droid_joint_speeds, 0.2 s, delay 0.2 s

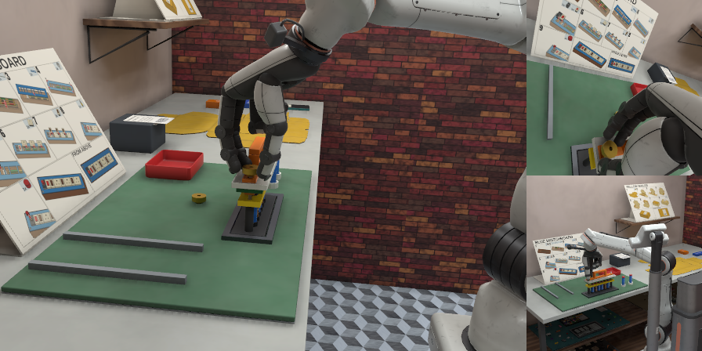R joints -24 -8 93 -60 92 36, 542 102 133, 0 1 -100, 80 -60 0, 29, tips 21 41 177, 34 92 178, 9 92 178, -14 57 92, -30 55 83. Torso joints 196. Base. Camera 439 895 368, 10 -95 -30, -99 -12 4

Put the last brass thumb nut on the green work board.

[-0.02, -0.02, 0.04, -0.01, -0.06, 0.04, 0.83, 0.001, 0.024, 0.000, 0.000, -0.025, 0.000, 0.000, -0.020, 0.000, 0.000, 0.000, 0.000, 0.000, 0.000, 0.000, 0.000, 0.000, 0.000, 0.00]
